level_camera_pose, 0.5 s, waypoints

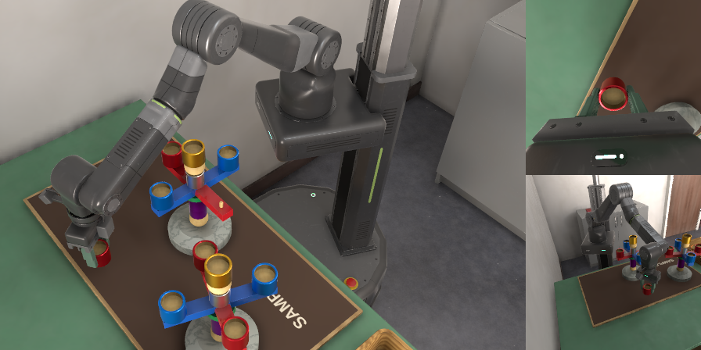R -329 1053 766, 0 100 -1, 26 1 96, 47. Base. Camera 1147, 2 73 69, 100 -2 0
R418763442500600499526501596047 B500500500

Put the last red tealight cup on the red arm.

R429729444500600500526500596037
